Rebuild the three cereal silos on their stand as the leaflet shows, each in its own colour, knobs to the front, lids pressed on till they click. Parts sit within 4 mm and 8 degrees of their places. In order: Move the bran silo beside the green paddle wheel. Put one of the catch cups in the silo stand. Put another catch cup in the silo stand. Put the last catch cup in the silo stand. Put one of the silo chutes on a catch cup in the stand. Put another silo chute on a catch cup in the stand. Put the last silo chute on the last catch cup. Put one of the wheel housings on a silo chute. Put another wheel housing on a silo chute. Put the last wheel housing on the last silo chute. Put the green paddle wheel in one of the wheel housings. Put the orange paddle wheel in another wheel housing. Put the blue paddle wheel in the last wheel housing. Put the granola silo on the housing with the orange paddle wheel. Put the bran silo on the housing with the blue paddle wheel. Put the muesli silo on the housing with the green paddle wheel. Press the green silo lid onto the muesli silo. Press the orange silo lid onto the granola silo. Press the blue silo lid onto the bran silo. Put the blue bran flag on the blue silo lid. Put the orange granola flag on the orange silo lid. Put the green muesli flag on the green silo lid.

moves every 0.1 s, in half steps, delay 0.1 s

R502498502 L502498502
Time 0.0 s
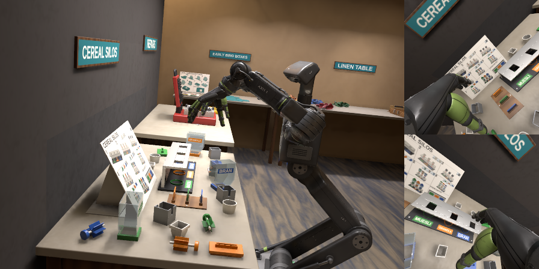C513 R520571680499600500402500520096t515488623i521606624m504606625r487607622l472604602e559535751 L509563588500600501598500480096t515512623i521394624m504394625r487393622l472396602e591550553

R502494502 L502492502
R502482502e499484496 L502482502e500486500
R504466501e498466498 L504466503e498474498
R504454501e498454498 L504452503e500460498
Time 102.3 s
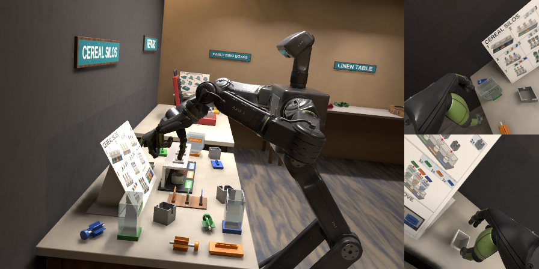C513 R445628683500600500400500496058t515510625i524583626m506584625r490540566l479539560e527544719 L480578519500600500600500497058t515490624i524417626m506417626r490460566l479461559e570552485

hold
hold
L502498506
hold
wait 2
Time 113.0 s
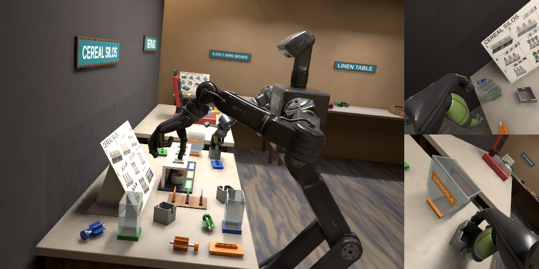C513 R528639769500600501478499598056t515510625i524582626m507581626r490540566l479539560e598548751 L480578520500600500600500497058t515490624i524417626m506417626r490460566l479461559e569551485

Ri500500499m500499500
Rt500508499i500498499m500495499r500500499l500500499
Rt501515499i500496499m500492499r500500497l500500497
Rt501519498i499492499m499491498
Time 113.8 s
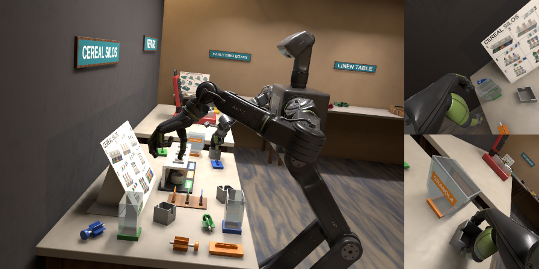C513 R529639769500600501478499598053t516512624i523580625m506579625r490540562l479539556e598548751 L480578520500600500600500497058t515490624i524417626m506417626r490460566l479461559e570551485

R505442452
R500428428r500501497l500500498
R488424408500504500500
R469424399498508498500
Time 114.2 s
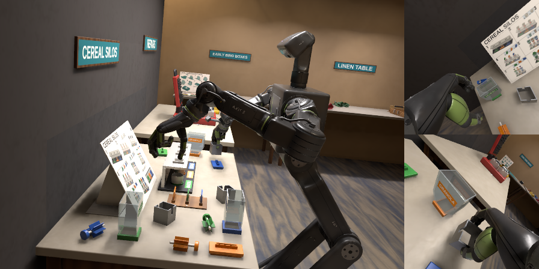C513 R529627760499600501478499598053t515511624i523579625m506579625r490540559l479539553e603547750 L480578520500600500600500497058t515490624i524417626m506417626r490460566l479461559e569551485

R447428399498512498500r499501499l500501499
R432434404500514498500
R422438408500516498500
R412444414500516500500r500501499l500501499e357476476 Le498500500
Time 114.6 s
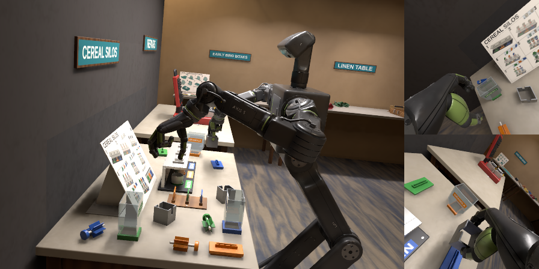C513 R521614741500600500485500599053t515511624i523579625m506579625r490541557l479540552e587547751 L480578520499600500600501497058t515490624i524417626m506417626r490460566l479461559e569551485

R404452420500514500500
R398468429500512500500
R400494434498510500500
R417508448498508500500
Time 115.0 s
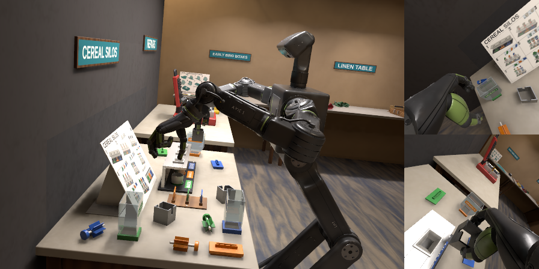C513 R498602721500600500497500600053t515511624i523579625m506579625r490542556l478542551e557542743 L480578520500600500600500497058t515490624i524417626m506417626r490460566l479461559e569551485

R441512465500506500500
R468510483
R490504494
hold
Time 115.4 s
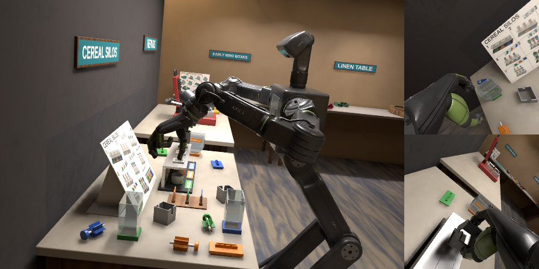C513 R485604713501600500502500600053t515511624i523579625m506579625r490542556l478542551e542542734 L480578520500600500600500497058t515490624i524417626m506417626r490460566l479461559e570551485

hold
hold
hold
hold
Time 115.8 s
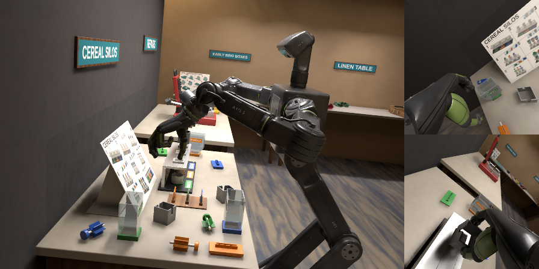C513 R484605712501600500502500600053t515511624i523579625m506579625r490542556l478542551e542543733 L480578520500600500600500497058t515490624i524417626m506417626r490460566l479461559e570551485

R502500504
hold
hold
hold
R502504502
